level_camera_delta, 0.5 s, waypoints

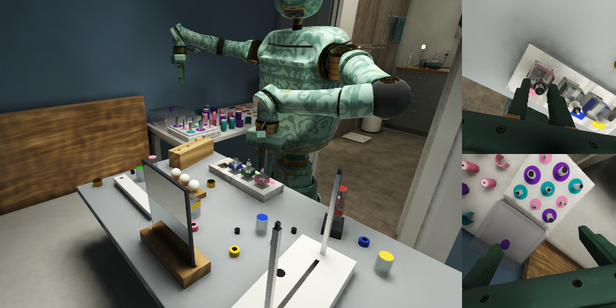R -240 219 1396, 1 100 0, 8 0 -100, 110. L 110 381 758, 0 100 0, -86 0 50, 26. Base. Camera 1275, 1 41 91, 100 -2 0

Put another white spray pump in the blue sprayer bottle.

R500500500 L496467505500500500500
